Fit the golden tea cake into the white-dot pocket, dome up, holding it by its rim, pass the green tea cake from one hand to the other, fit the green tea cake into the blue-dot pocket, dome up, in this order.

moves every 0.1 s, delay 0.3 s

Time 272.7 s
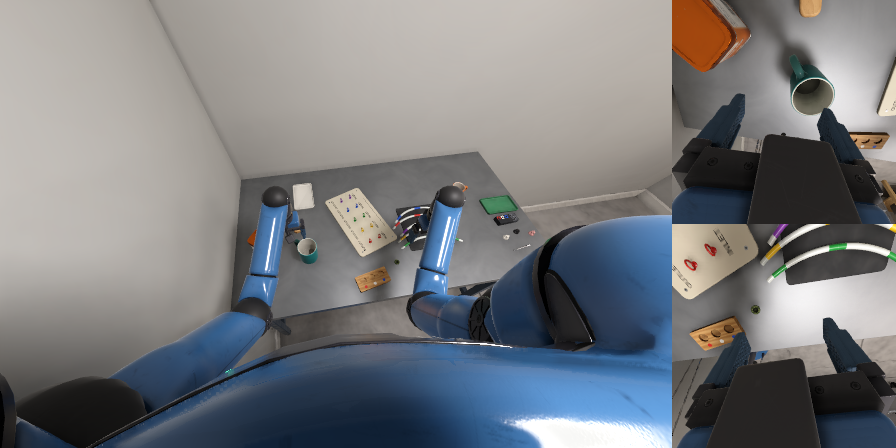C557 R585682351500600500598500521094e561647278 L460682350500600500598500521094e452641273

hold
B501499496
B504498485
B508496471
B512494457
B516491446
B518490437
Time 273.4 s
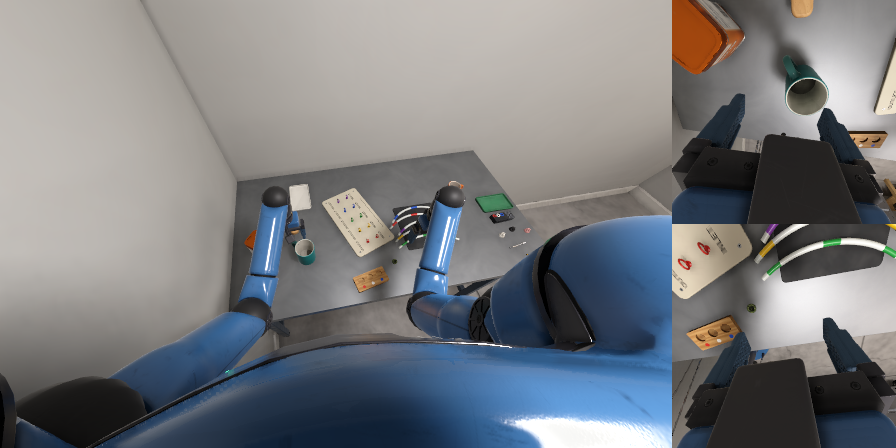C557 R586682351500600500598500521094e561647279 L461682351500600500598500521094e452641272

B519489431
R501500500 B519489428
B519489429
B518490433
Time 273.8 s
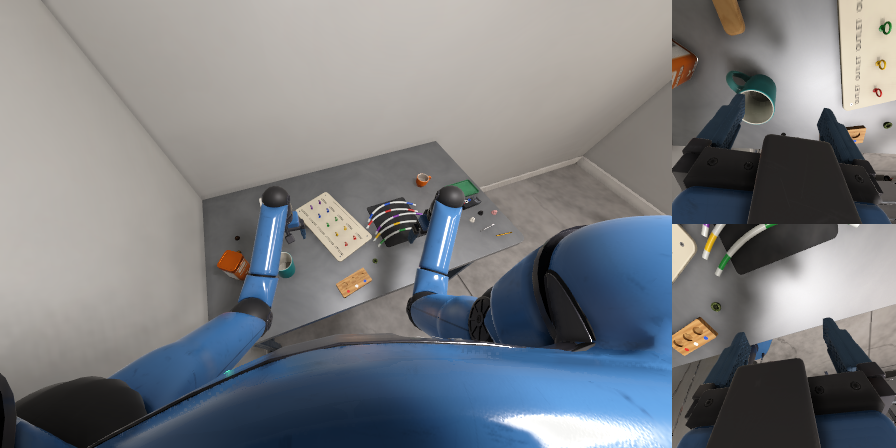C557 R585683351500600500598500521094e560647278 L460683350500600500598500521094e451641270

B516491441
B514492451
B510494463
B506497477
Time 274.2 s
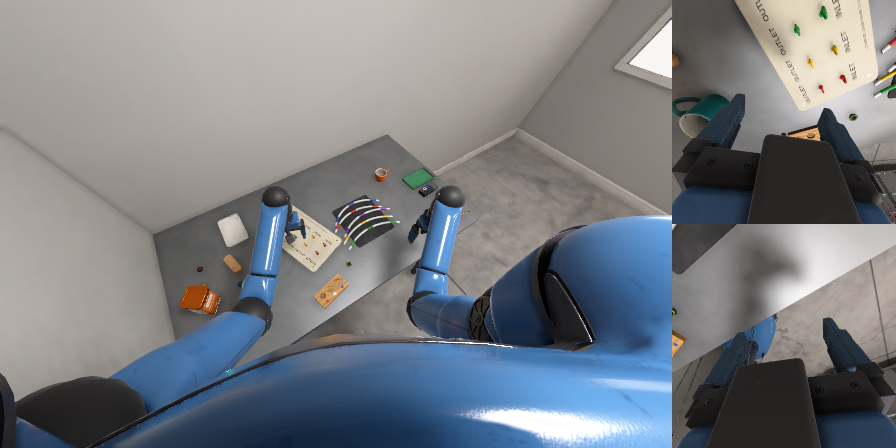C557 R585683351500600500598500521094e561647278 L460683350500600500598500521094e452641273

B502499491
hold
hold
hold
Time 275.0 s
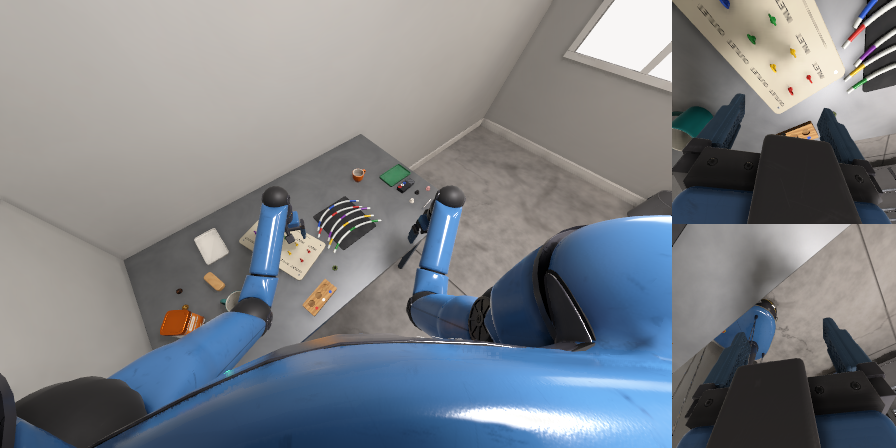C557 R585682351500600500598500521094e562647279 L461682351500600500598500521094e453641273

hold
L498500498500500500460
L491502495500499500460
L482504491499499500460
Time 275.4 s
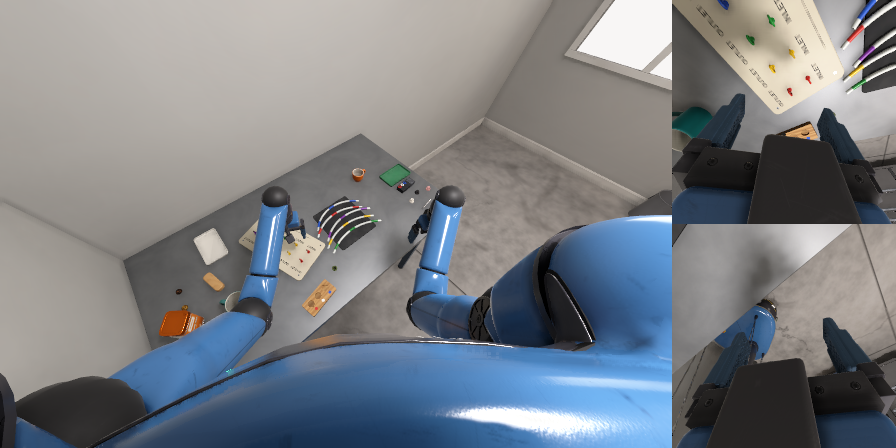C557 R585683351500600500598500521094e561647278 L460682350500600500598500521094e452641272

L472507486498498499500
L464508482498497499500
L459509478497497499460
L457510477497497499469
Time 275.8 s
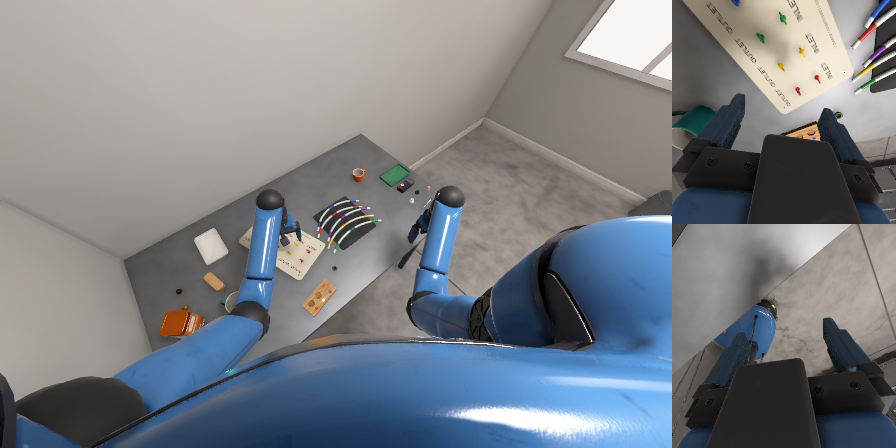C557 R585683351500600500598500521094e561647278 L455684347500600499598500522090e451642271

L456510477497497499500
L456510477497497500500
L456510477497497500500
L456510477497497500500
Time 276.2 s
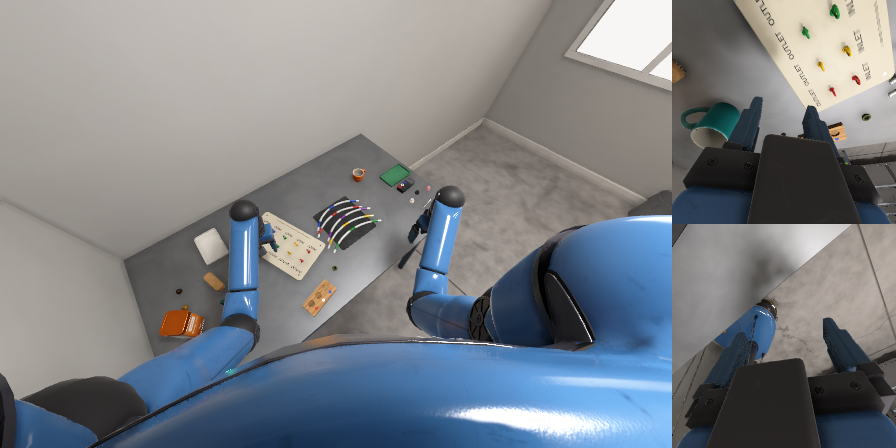C557 R585682351500600500598500521094e561647278 L437688338503600495596499526046e445645264

L456510477497497499500
L456510477497496499500
L456511477497496500500
L456510477497497500500
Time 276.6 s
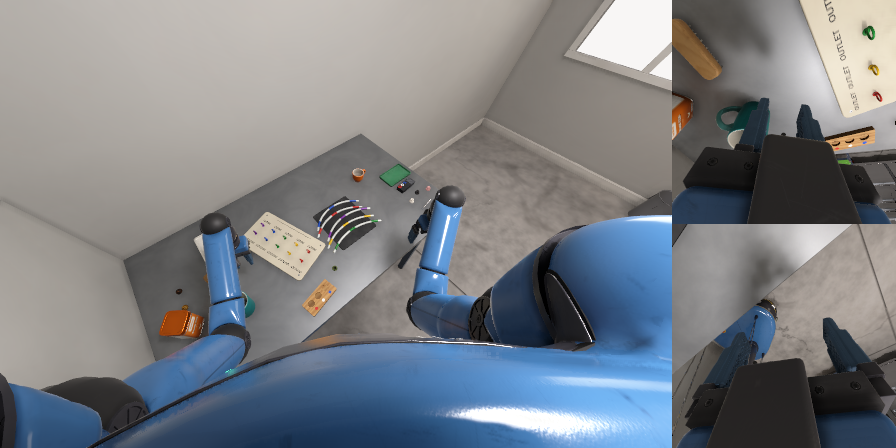C557 R585682351500600500598500521094e561647278 L417693328504599491595499531038e440646259

L456509478497497500500
L457510478497497500500
L456510478497497500500
L456510477497497499500
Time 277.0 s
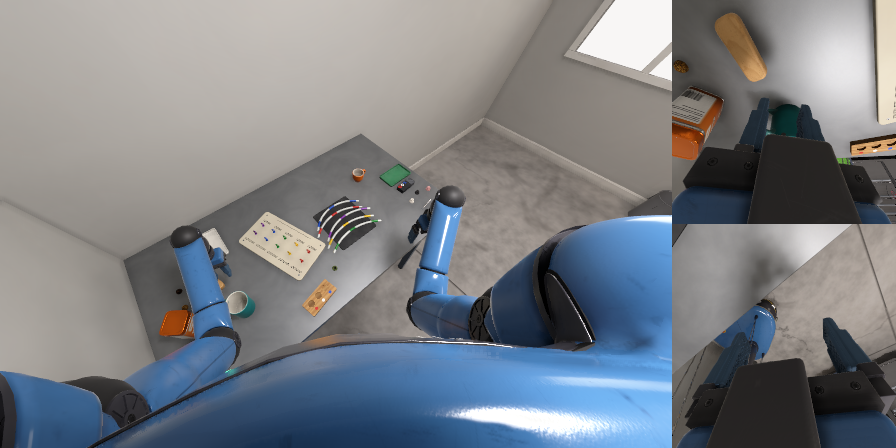C557 R585682351500600500598500521094e561647278 L398697318507599487593498536038e435646257

L456510478497497499500
L456510478497497500500
L456510477497497500500
L459512478498497500500
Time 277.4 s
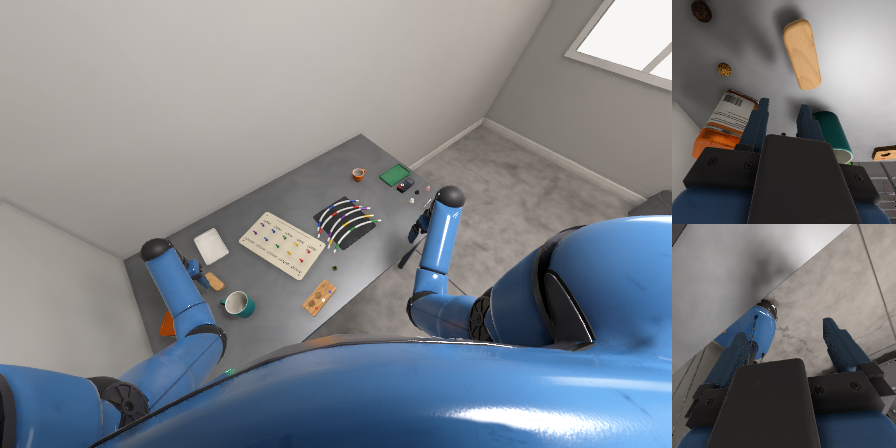C557 R585682351500600500598500521094e561647278 L378702308509598483591498541038e427644258

L471519482498497500500
L486525486497497500500
L496523491498498500500
L501517495
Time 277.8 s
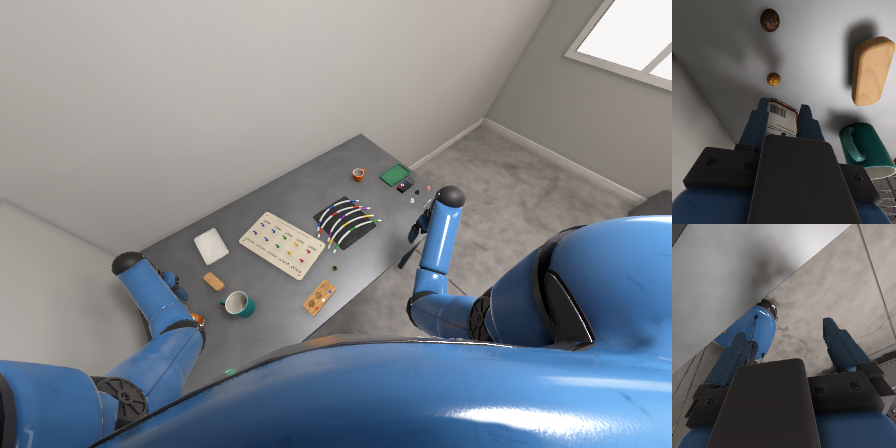C557 R585682351500600500598500521094e561647278 L360708298511597480589499545038e416640260

L501508498
hold
hold
L501506500
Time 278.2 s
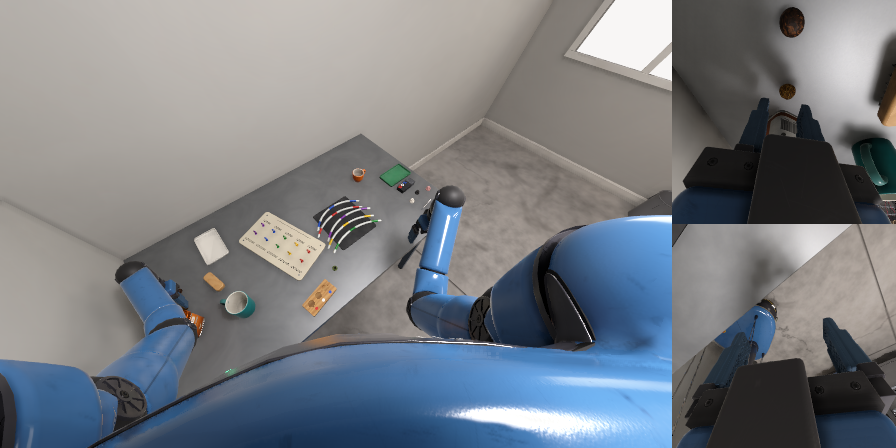C557 R585682351500600500598500521094e561647278 L358717294513597478588499547038e412638260

L502512500499499500500
L501513501
L501511501
L501507500
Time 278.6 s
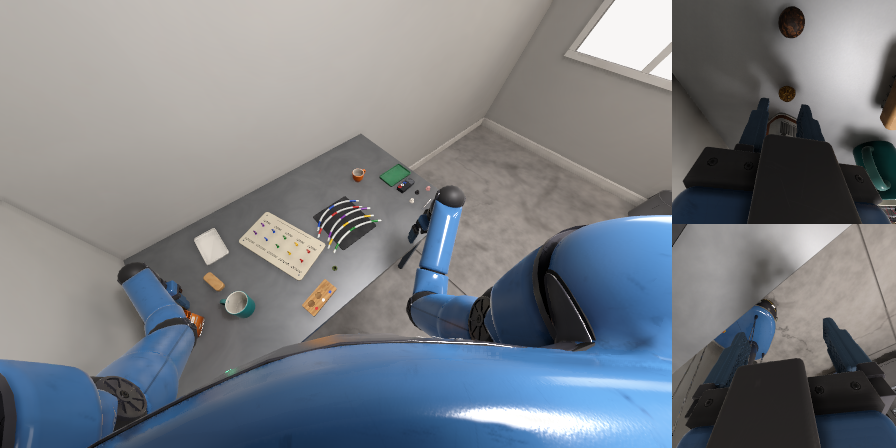C557 R585682351500600500598500521094e561647278 L358719294512597478588500547038e412638261

hold
L500499499
hold
L500500500500500500478
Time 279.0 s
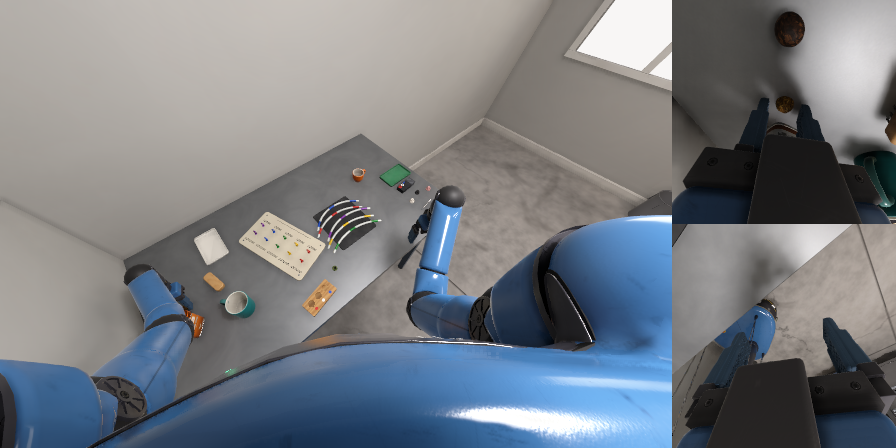C557 R585682351500600500598500521094e561647278 L359723295513596477588500548038e410637262

L500500500
hold
hold
hold
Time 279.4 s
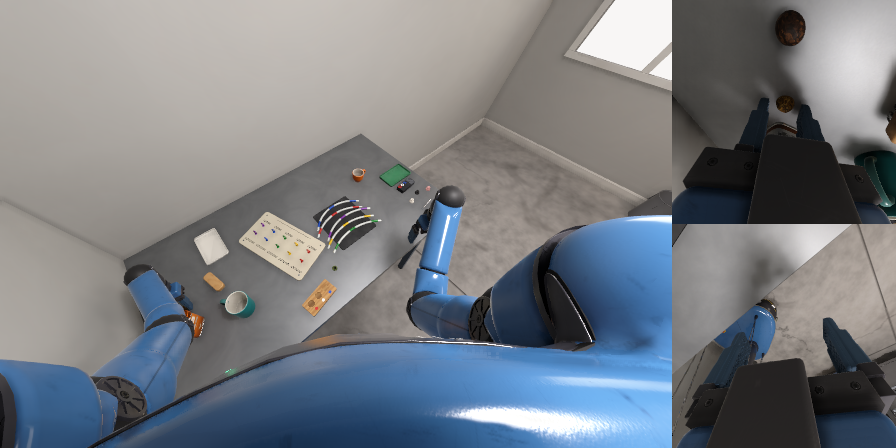C557 R585682351500600500598500521094e561647278 L359723295512597477588500548038e410637262

hold
L500499500500500500493
L500499500500500500504
L500500500
hold
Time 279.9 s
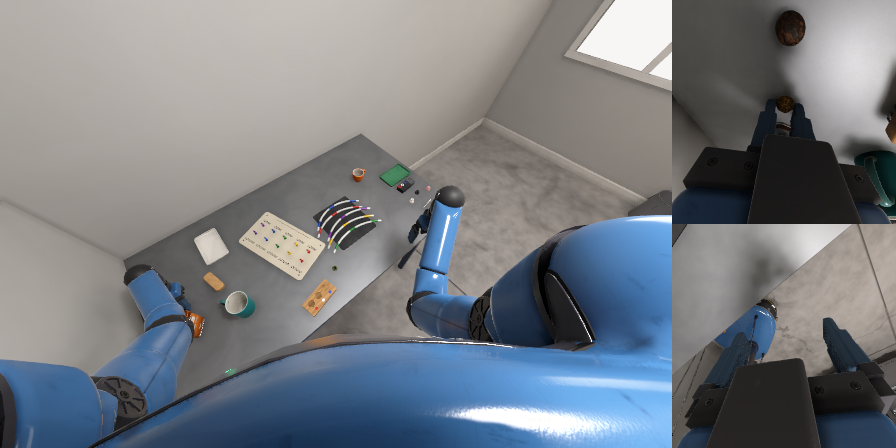C557 R585682351500600500598500521094e561647278 L359723294512597477588500548021e410637262

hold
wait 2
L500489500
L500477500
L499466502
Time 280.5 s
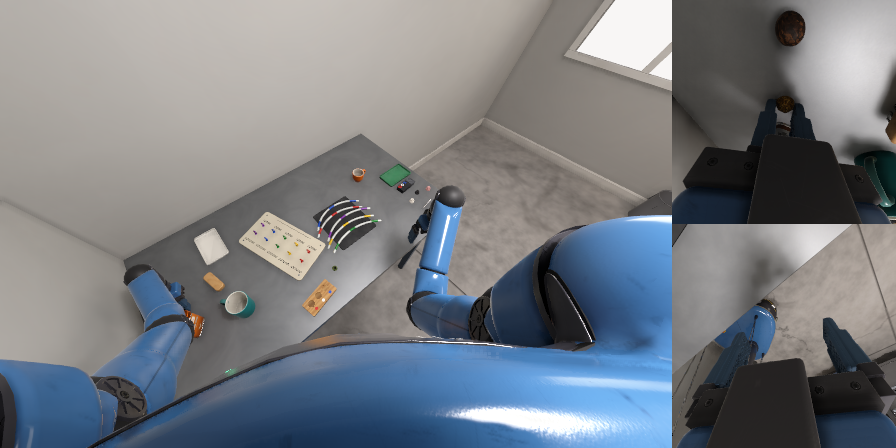C557 R585682351500600500598500521094e561647278 L359723294512597477588500548021e410637262

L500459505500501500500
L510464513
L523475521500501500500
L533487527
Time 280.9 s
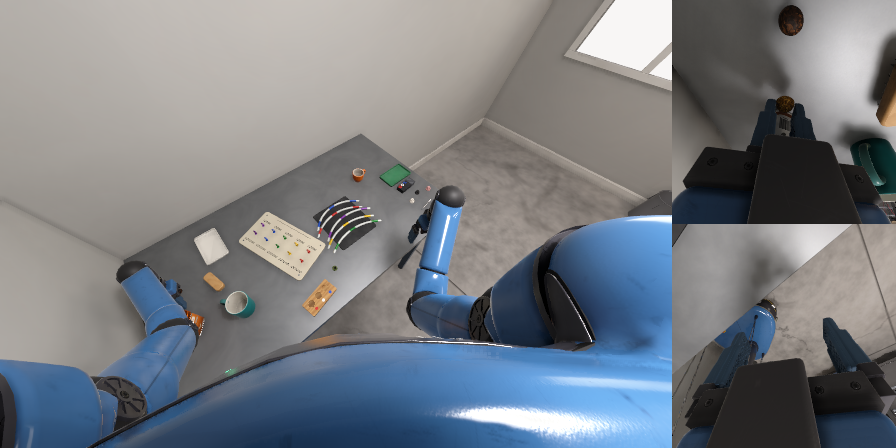C557 R585682351500600500598500521094e561647278 L359716295512597477588500548022e413639260

L541498530501500500500
L544503530
L544502528501501500500
L545502525502501500500
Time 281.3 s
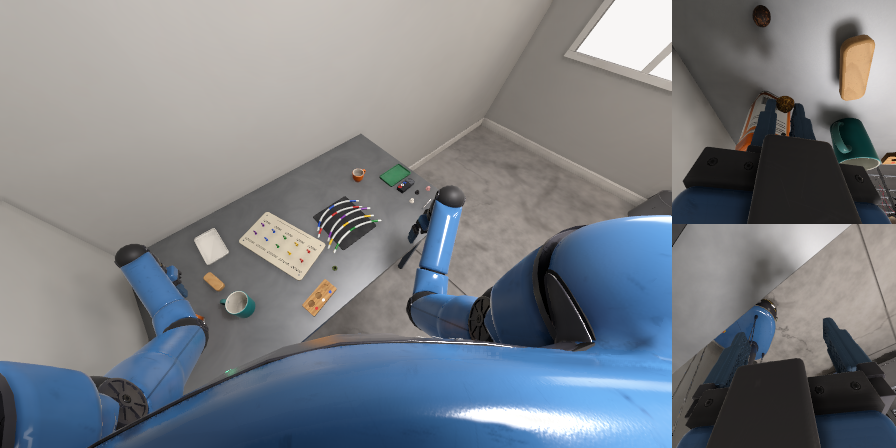C557 R585682351500600500598500521094e561647278 L367702304511597478589501546021e418641261

L547502522
L549502519501500500500
L550502516
L550502514501501500500
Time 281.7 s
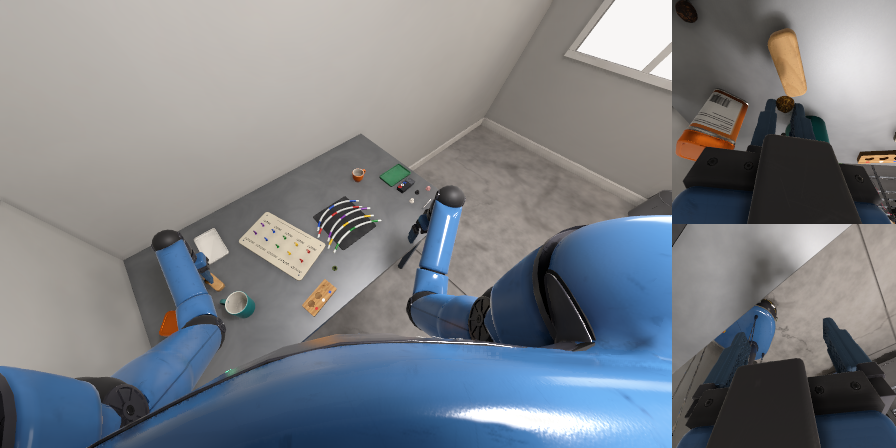C557 R585682351500600500598500521094e561647278 L386703316510597479589501545021e427643263

L550501511
L551501508501501499500
L552501505
L552500501
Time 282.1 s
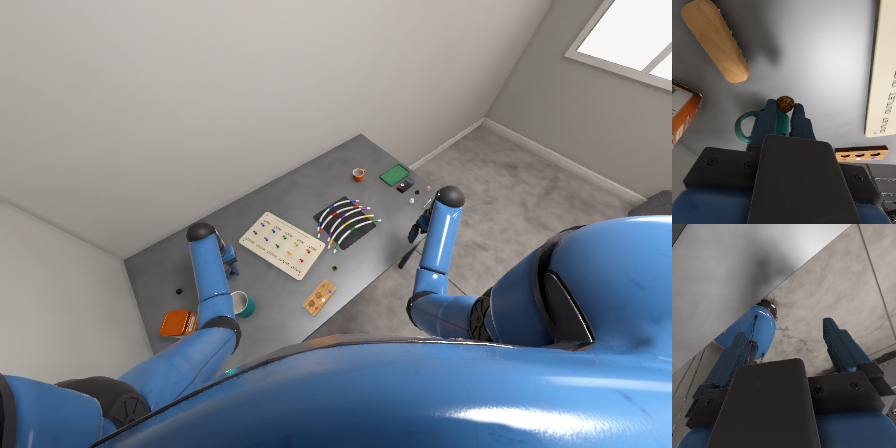C557 R585682351500600500598500521094e561647278 L408704323509598480589501545021e435645262

L552500498500501499500
L552500495
L551500492499501498500
L551500489
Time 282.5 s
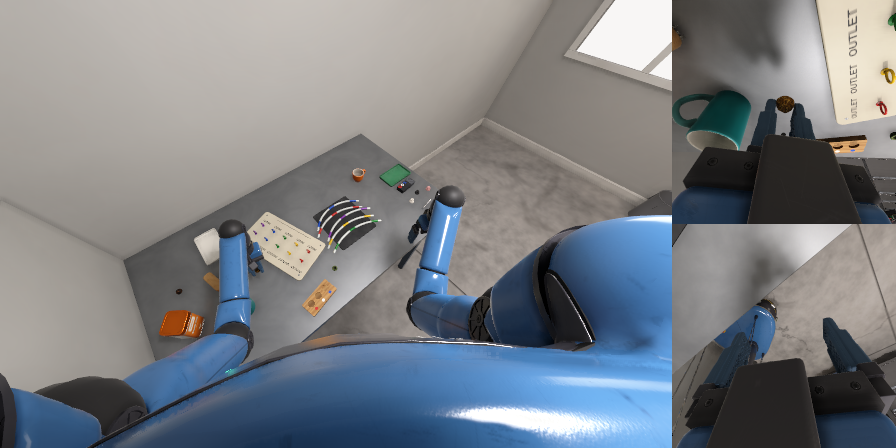C557 R585682351500600500598500521094e561647278 L431704326509598481590501544021e442647259

L550500485499501499500
L549499481499501499500
L547498478498501499500
L546498476498501499500
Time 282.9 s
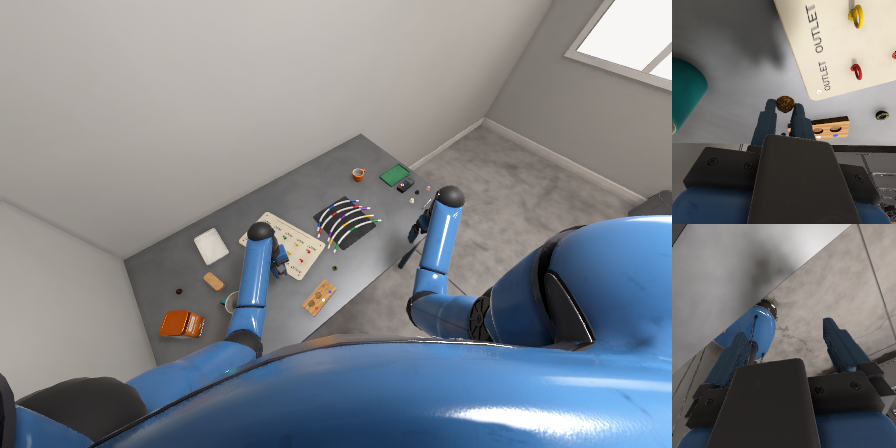C557 R585682351500600500598500521094e561647278 L454704322510597480591500542021e448648254

L544501476498501499500
L534511480
L522521484499501499500
L511523489
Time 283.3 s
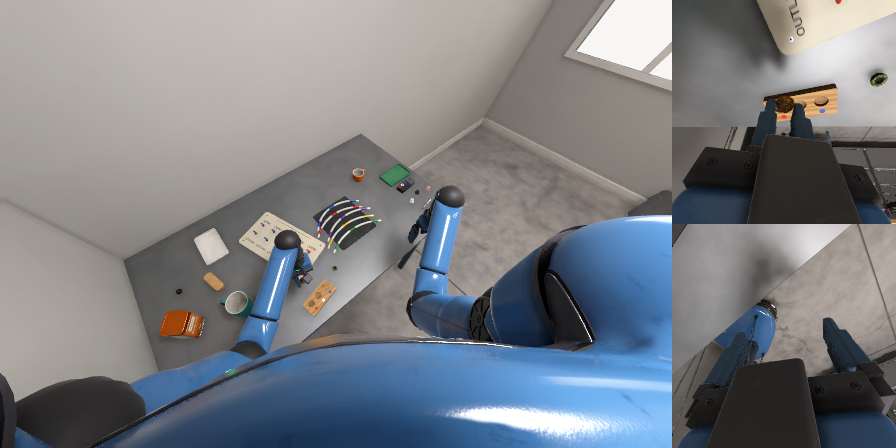C557 R585682351500600500598500521094e561647278 L473704315510597478591500541021e452649249

L504518495
L501509498
hold
hold
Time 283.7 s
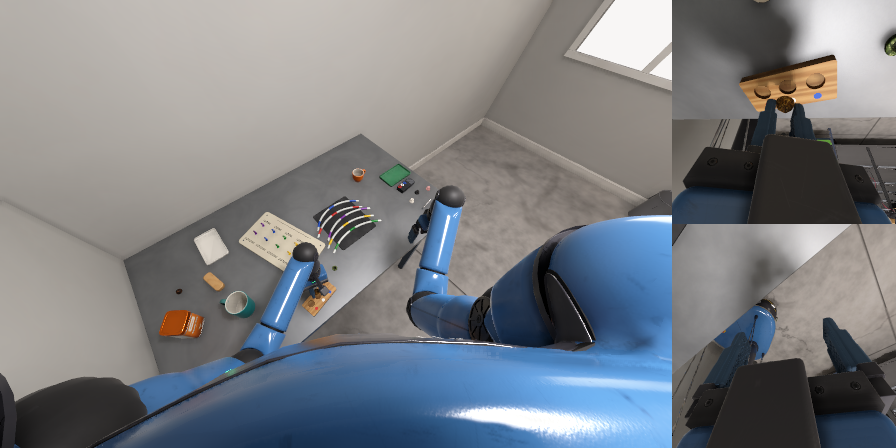C557 R585682351500600500598500521094e561647278 L486711306510597476592501540021e453650245

hold
hold
L500506500
L501512500
L501512499
